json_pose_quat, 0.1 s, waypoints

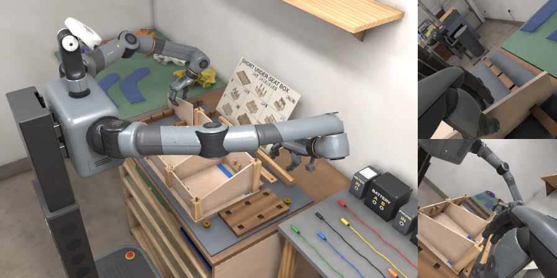R 546 -447 300, -5 31 -95, -17 93 31, 46, tips 17 16 123, 26 78 125, 6 78 125, -13 40 66. L 561 290 124, -1 0 -100, 99 -14 -1, 24, tips 17 -26 124, 25 -67 124, 6 -67 125, -14 -67 121. Base. Camera -204 -1165 1196, 42 66 -62, 84 -54 1
{"right": {"position": [0.546, -0.447, 0.300], "rotation": [0.009, 0.087, -0.984, -0.158], "gripper": 0.046, "thumb": [0.017, 0.016, 0.123], "index": [0.026, 0.078, 0.125], "middle": [0.006, 0.078, 0.125], "ring": [-0.013, 0.040, 0.066]}, "left": {"position": [0.561, 0.290, 0.124], "rotation": [0.001, -0.754, -0.657, 0.004], "gripper": 0.024, "thumb": [0.017, -0.026, 0.124], "index": [0.025, -0.067, 0.124], "middle": [0.006, -0.067, 0.125], "ring": [-0.014, -0.067, 0.121]}, "base": [0.000, 0.000, 0.000]}

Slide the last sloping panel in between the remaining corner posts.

{"right": {"position": [0.545, -0.447, 0.301], "rotation": [0.011, 0.093, -0.983, -0.158], "gripper": 0.047, "index": [0.027, 0.078, 0.125], "ring": [-0.013, 0.040, 0.067]}, "left": {"position": [0.562, 0.290, 0.112], "rotation": [-0.004, -0.752, -0.659, 0.001], "thumb": [0.017, -0.027, 0.124], "ring": [-0.015, -0.068, 0.121]}}
